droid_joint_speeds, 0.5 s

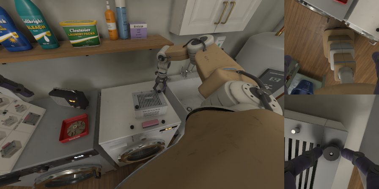R joints 102 59 -130 66 -65 17 -148, 382 -568 126, 1 0 -100, -40 -92 0, 29, tips 0 -23 146, 0 23 146. L joints 156 -10 -146 72 -36 80 -90, 398 95 486, 0 0 -100, 0 -100 0, 126, tips 0 75 146, 0 -74 147. Torso joints 622. Base. Head -45 44. Camera 74 -62 645, 51 -51 -70, -71 -71 0

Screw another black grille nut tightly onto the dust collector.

[-0.03, -0.01, 0.05, -0.03, -0.04, -0.02, 0.23, 0.94, 0.000, 0.003, 0.000, 0.000, -0.006, 0.000, 0.00, 0.00, 0.00, 0.00, 0.00, 0.00, 0.00, 0.00, 0.000, 0.000, 0.000, 0.000, 0.000, 0.000, 0.000, 0.000, 0.000, 0.000, 0.00, 0.00]
